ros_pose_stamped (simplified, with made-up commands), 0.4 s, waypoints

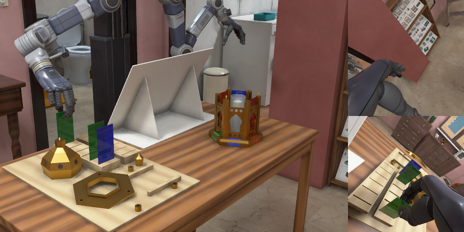R 377 -676 131, 11 -1 -99, 99 -6 11, 14, tips 15 32 124, 23 61 126, 7 62 126, -10 40 66, -22 39 60. L 243 548 171, 0 0 -100, -50 -86 0, 96, tips 15 12 123, 21 -106 124, 4 -106 125, -13 -107 122, -28 -104 102. Base. Camera 1395 -1450 553, -58 75 -33, 79 61 1
right_pose: {position: {x: 0.3768, y: -0.6760, z: 0.1309}, orientation: {x: 0.729, y: 0.683, z: 0.036, w: 0.040}}
right_gripper: {position: 0.0139}
right_thumb: {thumb_x: 0.0148, thumb_y: 0.0325, thumb_z: 0.1242}
right_index: {index_x: 0.0232, index_y: 0.0613, index_z: 0.1257}
right_middle: {middle_x: 0.0067, middle_y: 0.0615, middle_z: 0.1256}
right_ring: {ring_x: -0.0101, ring_y: 0.0402, ring_z: 0.0658}
right_little: {little_x: -0.0216, little_y: 0.0392, little_z: 0.0597}
left_pose: {position: {x: 0.2433, y: 0.5481, z: 0.1714}, orientation: {x: 0.965, y: -0.261, z: -0.001, w: 0.000}}
left_gripper: {position: 0.0960}
left_thumb: {thumb_x: 0.0151, thumb_y: 0.0120, thumb_z: 0.1231}
left_index: {index_x: 0.0211, index_y: -0.1057, index_z: 0.1242}
left_middle: {middle_x: 0.0040, middle_y: -0.1062, middle_z: 0.1253}
left_ring: {ring_x: -0.0125, ring_y: -0.1069, ring_z: 0.1215}
left_little: {little_x: -0.0281, little_y: -0.1044, little_z: 0.1022}
base: {forward: 0.0000, left: 0.0000, turn_left: 0.000}

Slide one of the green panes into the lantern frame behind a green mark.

right_pose: {position: {x: 0.3768, y: -0.6762, z: 0.1313}, orientation: {x: 0.729, y: 0.683, z: 0.036, w: 0.040}}
right_gripper: {position: 0.0034}
right_thumb: {thumb_x: 0.0148, thumb_y: 0.0365, thumb_z: 0.1242}
right_index: {index_x: 0.0232, index_y: 0.0553, index_z: 0.1257}
right_middle: {middle_x: 0.0067, middle_y: 0.0555, middle_z: 0.1256}
right_ring: {ring_x: -0.0101, ring_y: 0.0404, ring_z: 0.0656}
right_little: {little_x: -0.0209, little_y: 0.0396, little_z: 0.0591}
left_pose: {position: {x: 0.2432, y: 0.5481, z: 0.1715}, orientation: {x: 0.965, y: -0.261, z: -0.001, w: 0.001}}
